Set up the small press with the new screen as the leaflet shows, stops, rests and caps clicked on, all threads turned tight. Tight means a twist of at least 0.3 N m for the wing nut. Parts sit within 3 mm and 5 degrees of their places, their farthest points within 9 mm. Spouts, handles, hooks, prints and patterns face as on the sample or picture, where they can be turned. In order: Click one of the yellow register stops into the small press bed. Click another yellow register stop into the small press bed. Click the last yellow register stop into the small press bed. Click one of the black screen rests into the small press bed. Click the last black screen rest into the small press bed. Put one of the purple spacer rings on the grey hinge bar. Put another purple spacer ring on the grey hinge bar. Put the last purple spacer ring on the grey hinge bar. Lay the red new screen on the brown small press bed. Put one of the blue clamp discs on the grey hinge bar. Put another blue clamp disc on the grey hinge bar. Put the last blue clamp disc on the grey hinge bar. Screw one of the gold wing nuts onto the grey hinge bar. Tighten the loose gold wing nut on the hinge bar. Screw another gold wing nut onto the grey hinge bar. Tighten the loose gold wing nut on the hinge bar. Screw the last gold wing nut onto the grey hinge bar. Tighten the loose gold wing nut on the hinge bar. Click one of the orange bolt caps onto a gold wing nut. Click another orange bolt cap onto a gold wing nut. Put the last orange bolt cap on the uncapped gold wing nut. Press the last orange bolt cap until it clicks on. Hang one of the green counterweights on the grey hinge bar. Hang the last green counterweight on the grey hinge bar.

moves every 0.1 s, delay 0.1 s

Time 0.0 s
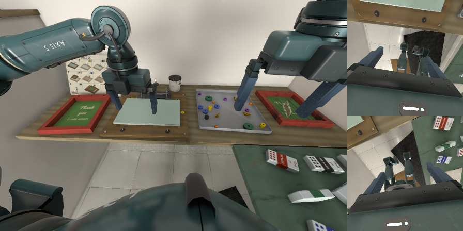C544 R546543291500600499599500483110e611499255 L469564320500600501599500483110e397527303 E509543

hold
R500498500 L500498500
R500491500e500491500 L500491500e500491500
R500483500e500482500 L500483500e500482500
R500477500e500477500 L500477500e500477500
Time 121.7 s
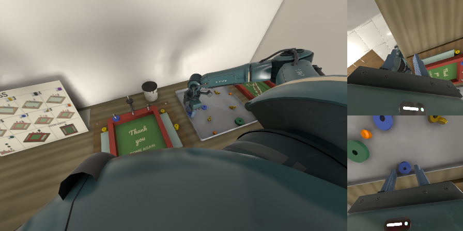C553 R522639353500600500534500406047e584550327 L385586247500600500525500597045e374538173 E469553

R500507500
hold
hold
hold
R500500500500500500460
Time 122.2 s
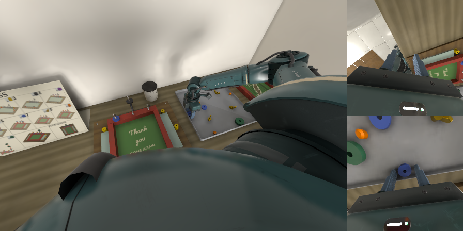C553 R522642353500600500534500406047e584551327 L385586247500600500525500597045e374538173 E469553

R500500500500500500460
R500500500500500500460
R500500500500500500464
hold
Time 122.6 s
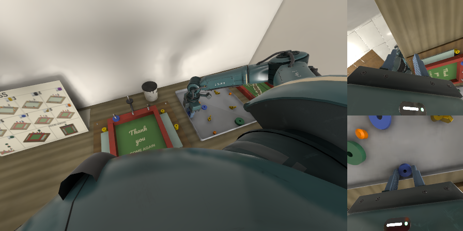C553 R522642353500600500534500406033e584551327 L385586247500600500525500597045e374538173 E469553

hold
R500495500
R500486500
R497473499500496500500
R492461498500490500500
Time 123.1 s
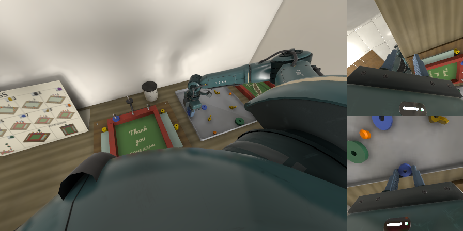C553 R522638353500600500535500406033e585550327 L385586247500600500525500597045e374538173 E469553

R480456498500483500500
R465460496500476499500
R452468495500471499500e466492519
R446475494500469500500e458494520
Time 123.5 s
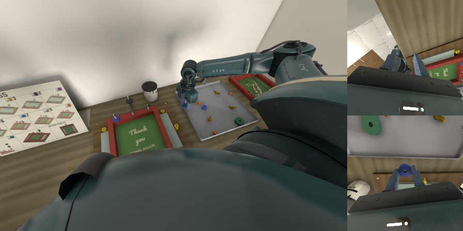C553 R508619351500600500565500424033e578545331 L385586247500600500525500597045e374538173 E469553

R444480494500468500500e455495518
R444483493500466500500e450494516
R443484493500466500500e450496512
R443484493500466500500e449497508
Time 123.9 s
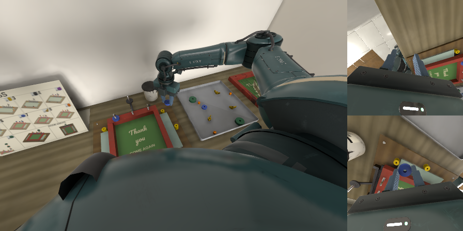C553 R484611349500600500593500464033e558542338 L385586247500600500525500597045e374538173 E469553

R443484493500466500500e447496504
R443484493500467500500e446494501 Le500500499
R445486493500470500500
R448488494500473500500
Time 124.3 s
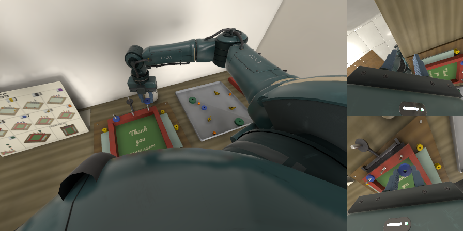C553 R460605346501600500599499512033e534541339 L385586247500600500525500597045e374538173 E469553

R453492495500478501500
R463501496500484500500
R475508497500490500500
R487511498
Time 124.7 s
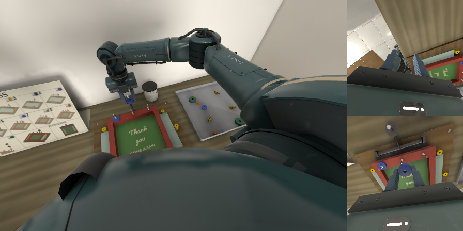C553 R444605344501600499593500537033e518542335 L385586247500600500525500597045e374538173 E469553

R495509500501499501500
hold
R500501500
hold
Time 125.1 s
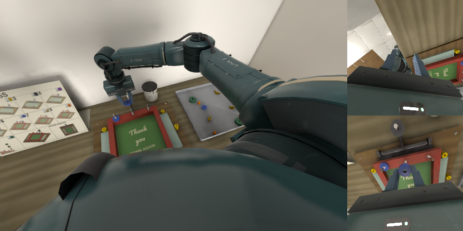C553 R442607344500600500593500538033e517543334 L385586247500600500525500597045e374538173 E469553

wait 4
R501509498
R502518496
R503522496
R502520498
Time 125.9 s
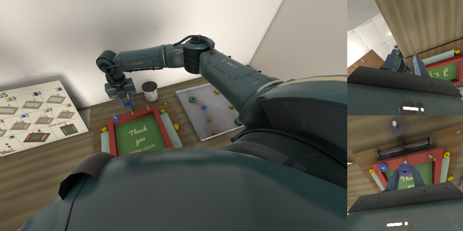C553 R443612343500600500593500538033e517546334 L385586247500600500525500597045e374538173 E469553

R501517499
R500514500
R500513500
R500513500
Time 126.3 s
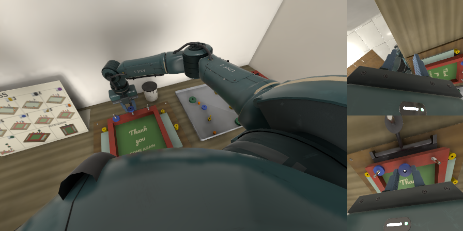C553 R443619343500600500593500537033e517549334 L385586247500600500525500597045e374538173 E469553

R500512500
R500513500
R500513500
R500511500
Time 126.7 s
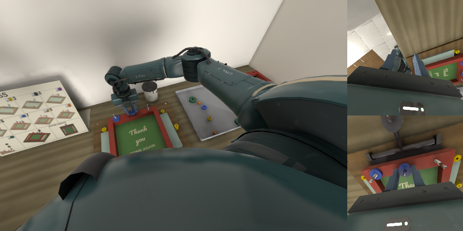C553 R443625342500600500593500538033e516552333 L385586247500600500525500597045e374538173 E469553

hold
R500502500
hold
hold
R500501500500500499514
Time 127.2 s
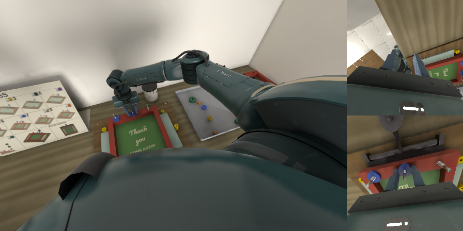C553 R443627343500600500593500538033e516553333 L385586247500600500525500597045e374538173 E469553

hold
hold
hold
R500495500
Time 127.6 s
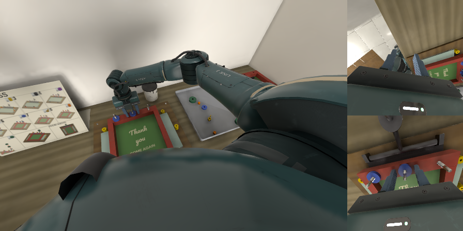C553 R443627343500600500593500537047e515553332 L385586247500600500525500597045e374538173 E469553

R500486500
R501472500
R502458500500501501500
R513454503500502501500
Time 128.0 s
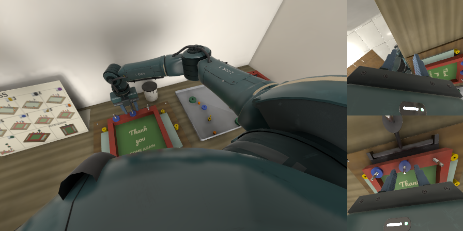C553 R443619342500600500593500537047e516550333 L385586247500600500525500597045e374538173 E469553

R530460507500503500500
R545476511499505499500
R554494513499505500500
R558507513500505500500
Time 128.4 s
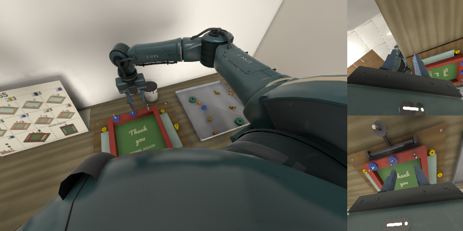C553 R461605347499600500595500531047e536541339 L385586247500600500525500597045e374538173 E469553

R558514513500506499500
R557517513500506499500
R557518513499506500500
R557517513499506500500
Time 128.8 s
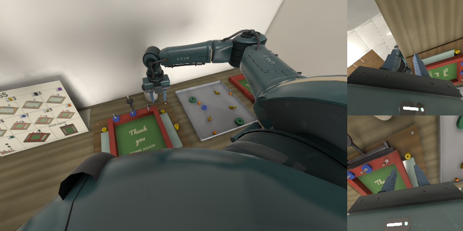C553 R486611352500600500597500523047e559543338 L385586247500600500525500597045e374538173 E469553

R556517513500506499500e546500488
R556517513500505499500
R556517514500506500500
R557518513500506500500
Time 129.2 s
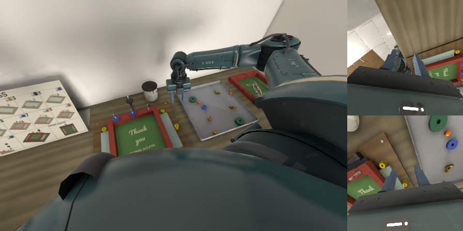C553 R510618358500600500599500514047e578544332 L385586247500600500525500597045e374538173 E469553

R557517513500505500500
R555517512500505499500
R552517512500505499500
R545517511500504500500
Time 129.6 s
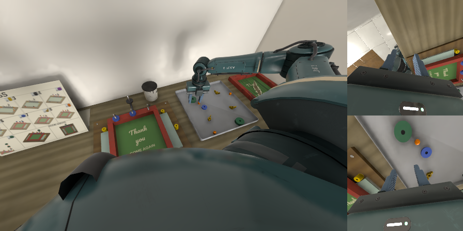C553 R534626363500600500600500507047e592544323 L385586247500600500525500597045e374538173 E469553

R536518508500503500500
R524517505
R513514503
R506509502
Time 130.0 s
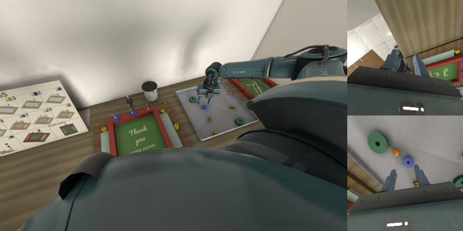C553 R544632365500600500600500504047e595545320 L385586247500600500525500597045e374538173 E469553

hold
R500501500
hold
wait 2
R501502501
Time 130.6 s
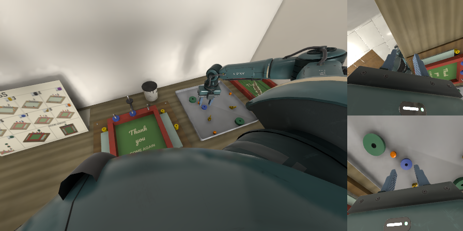C553 R545634366500600500600500504047e595546320 L385586247500600500525500597045e374538173 E469553

R503504502
R503507502
R502508501
R501509500
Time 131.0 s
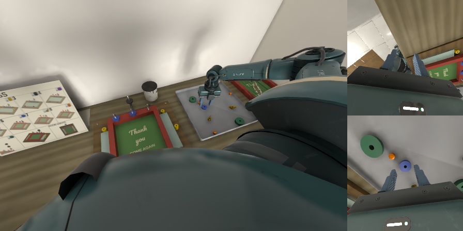C553 R546636366500600500600500504047e595546320 L385586247500600500525500597045e374538173 E469553

R500510500
R500512501e495501504
R500512500
hold
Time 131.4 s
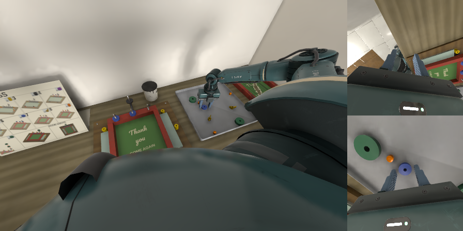C553 R546641366500600500600500504047e593547322 L385586247500600500525500597045e374538173 E469553

R500502500
hold
hold
R500500500500500500460
R500500500500500500460
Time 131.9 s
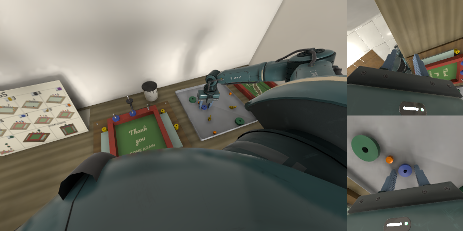C553 R546642366500600500600500504047e593547322 L385586247500600500525500597045e374538173 E469553

R500500500500500500460
R500500500500500500466
R500498500
R500490500
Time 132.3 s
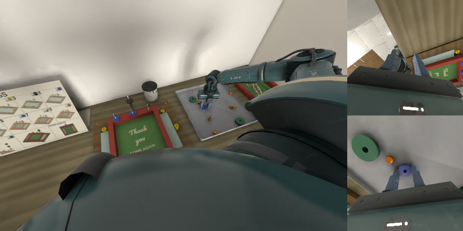C553 R546642366500600500600500504032e593547322 L385586247500600500525500597045e374538173 E469553

R499480500
R494466498500499500500
R486456497500497500500
R471457495500495500500
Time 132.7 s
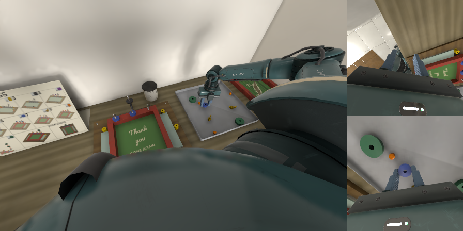C553 R545631366500600500600500505032e596544320 L385586247500600500525500597045e374538173 E469553

R457465493500494500500
R447474491500494500500
R442481491499493500500e466497524
R441485490499493500500e462495524
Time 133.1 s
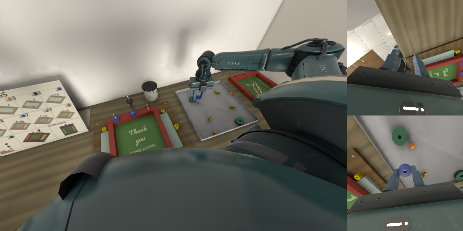C553 R526617363500600500599500514032e586542327 L385586247500600500525500597045e374538173 E469553

R441486490500493500500
R441486490500493500500
R441486490500493501500
R442486490500493501500
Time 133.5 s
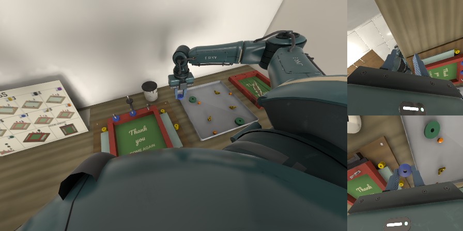C553 R500611359501600500597499525032e568541336 L385586247500600500525500597045e374538173 E469553

R442486490500493501500
R444487490500493500500
R448489491501494500500
R456494492501496500500
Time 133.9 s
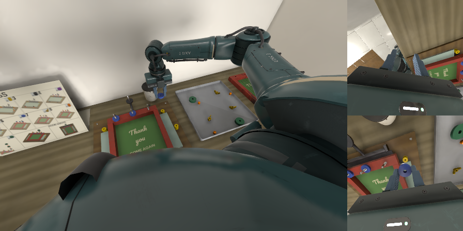C553 R476605354500600500594500534032e547540339 L385586247500600500525500597045e374538173 E469553

R465499494500497501500
R478505496
R489508498
R496506500
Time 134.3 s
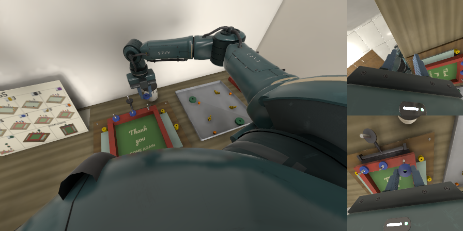C553 R463605352500600500593500538032e537541339 L385586247500600500525500597045e374538173 E469553

hold
R500500500
hold
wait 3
R501509498
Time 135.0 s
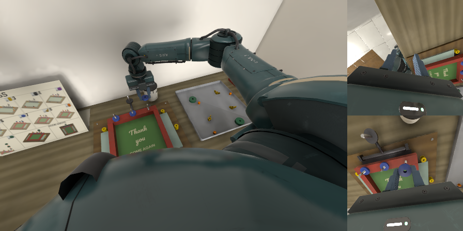C553 R462607352500600500593500538032e536542339 L385586247500600500525500597045e374538173 E469553

R502518496
R503522496
R502520498
R501517499
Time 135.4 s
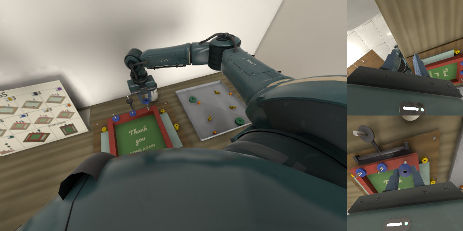C553 R463614351500600500593500538032e537546339 L385586247500600500525500597045e374538173 E469553

R500514500
R500513500
R500513500
R500513500
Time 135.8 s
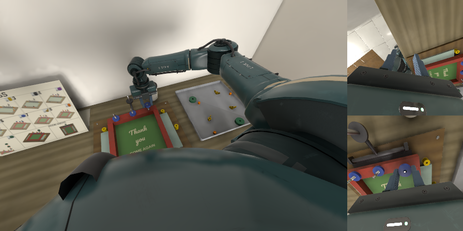C553 R463620351500600500593500538032e536549338 L385586247500600500525500597045e374538173 E469553

R500513500
R500512500
R500511500
hold
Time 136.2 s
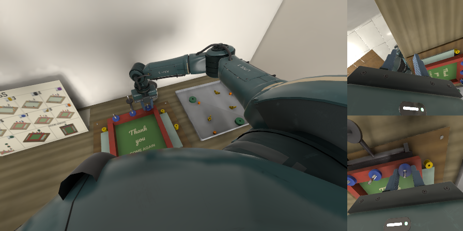C553 R463625351500600500593500538032e535551338 L385586247500600500525500597045e374538173 E469553

R500502500
hold
hold
R500501500500500499511
hold
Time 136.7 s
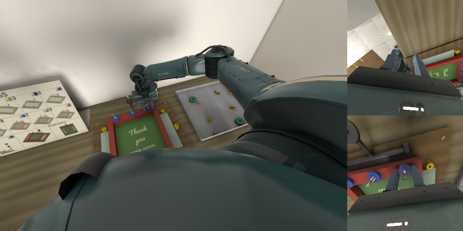C553 R463626351500600500593500538032e535552338 L385586247500600500525500597045e374538173 E469553

R500501500500500500500
hold
R500494500
R500483500
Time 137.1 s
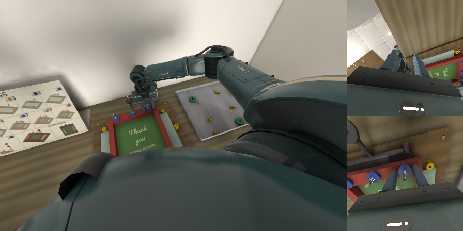C553 R463627351500600500593500538043e535552338 L385586247500600500525500597045e374538173 E469553

R501468500500501500500e507481503
R504453499500502500500e510474504
R518452497500504500500e524474504
R539463494500507500500
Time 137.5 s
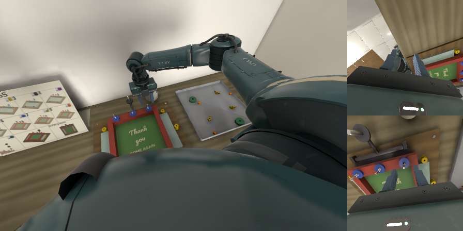C553 R467609350500600500594500535043e541542339 L385586247500600500525500597045e374538173 E469553

R555481492500509500500
R562498491499509500500
R563510491499510500500
R564516490499510500500
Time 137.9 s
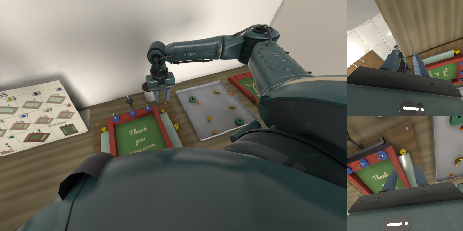C553 R491606346499600500598500522043e566540337 L385586247500600500525500597045e374538173 E469553

R564517490500511499500
R563517490500511499500
R563517490500510499500
R563517491500510500500
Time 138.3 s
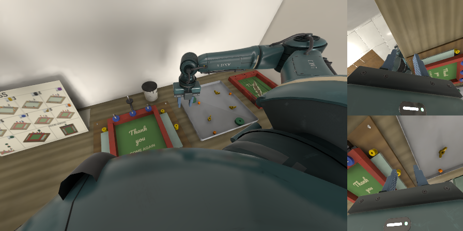C553 R518613342500600501600500506043e590542324 L385586247500600500525500597045e374538173 E469553

R563517491499511500500
R563517490499510500500
R562517491500509499500
R560517491500508499500
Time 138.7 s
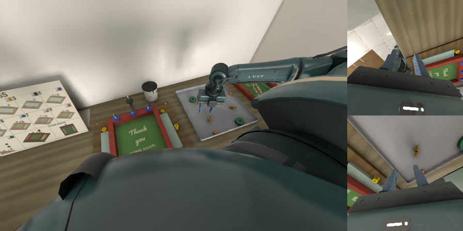C553 R545620338500600500600500491043e609540305 L385586247500600500525500597045e374538173 E469553

R553517492500507499500
R543517493500506500500e515495472
R530517495500504500500e510499483
R517515498
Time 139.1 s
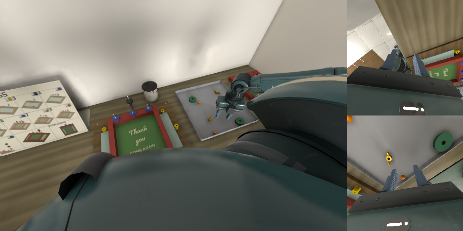C553 R564627335500600500598500482043e616537292 L385586247500600500525500597045e374538173 E469553

R507510500
R502505500
R500501500
hold
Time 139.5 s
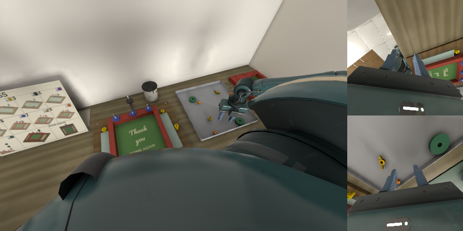C553 R566630335500600500598500482043e616537292 L385586247500600500525500597045e374538173 E469553

hold
B503502504
B512507515
B520513526
B520513527
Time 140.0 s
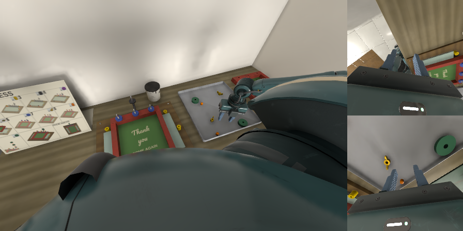C553 R566630335500600500598500482043e615537292 L385586247500600500525500597045e374538173 E469553

B512508516
hold
hold
hold
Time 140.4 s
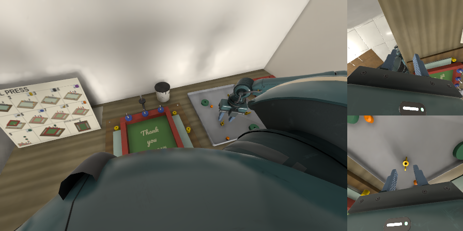C553 R566630335500600500598500482043e615537292 L385586247500600500525500597045e374538173 E469553

hold
hold
hold
R500505500
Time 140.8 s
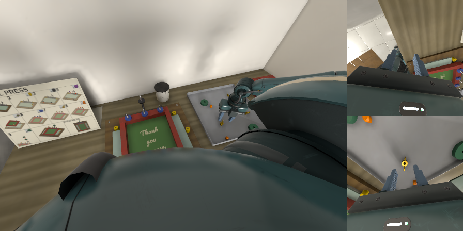C553 R566630335500600500598500482043e616537292 L385586247500600500525500597045e374538173 E469553

R500509500
R500509500
R501507500
R501504500
